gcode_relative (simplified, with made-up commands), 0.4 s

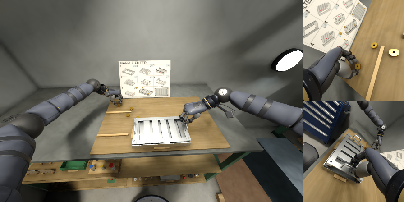R 478 -191 950, -3 20 -98, -3 98 20, 3, tips 14 37 124, 23 54 126, 6 55 125, -10 43 56, -22 42 51. L 697 246 901, 0 0 -100, -77 64 0, 22, tips 15 -28 125, 24 -65 126, 6 -65 125, -10 -40 66, -22 -39 60. Base. Camera 135 -1 1400, 76 0 -65, -1 -100 0

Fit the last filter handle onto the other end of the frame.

T1 G91 G1 X-0.1 Y0.1 Z-3.9 A0.0 B0.0 C0.0 S0.0
T1 M100 (thumb) -0.2 -2.4 1.0
T1 M100 (middle) 0.5 1.7 0.2
T2 G91 G1 X0.0 Y0.0 Z0.0 A0.0 B0.0 C0.0 S23.8
T2 M100 (thumb) 0.0 2.4 0.0
T2 M100 (index) 0.0 -2.5 0.0
T2 M100 (middle) 0.0 -2.5 0.0
